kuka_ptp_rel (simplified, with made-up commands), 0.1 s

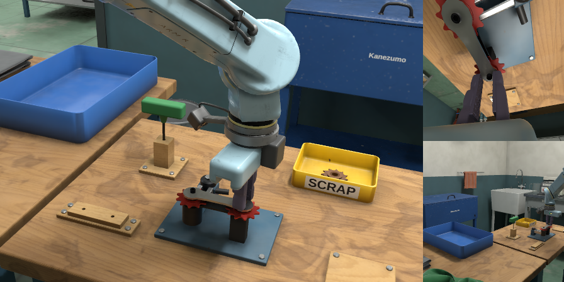R joints 28 38 -10 88 -10 65 41, 528 -315 887, 0 0 -100, 99 -15 0, 16. Torso joints 423. Camera -14 -439 1272, 83 27 -48, 33 -94 4

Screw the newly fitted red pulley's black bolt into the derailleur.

PTP_REL {A1 1.84, A2 -0.34, A3 3.09, A4 0.45, A5 -2.14, A6 -0.38, A7 -10.43}
